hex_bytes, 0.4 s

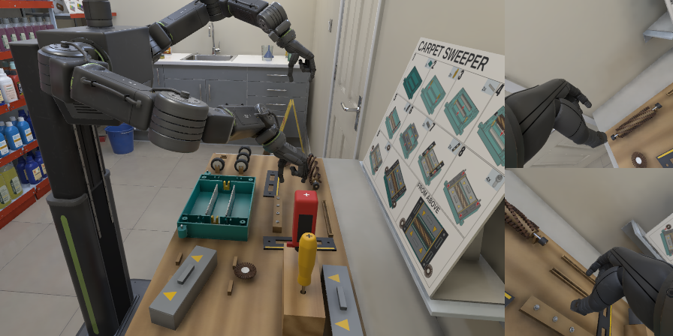R 123 433 810, 6 100 -1, 99 -6 -9, 33, tips 13 5 105, 13 64 106, 5 37 62, -8 33 56, -18 33 50. L 161 203 1057, 4 100 0, -100 4 9, 33, tips 13 -5 105, 13 -64 106, 5 -37 63, -9 -33 55, -18 -33 50. Base. Camera 548, 1 44 90, 100 -1 0

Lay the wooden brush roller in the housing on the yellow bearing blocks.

B72A2D9587438097FDB8580082E8048007CF7F880080080080080080080080080067673FC4588E800802CC08007AF8038068597F48027FD7F3800800800800800800800800800
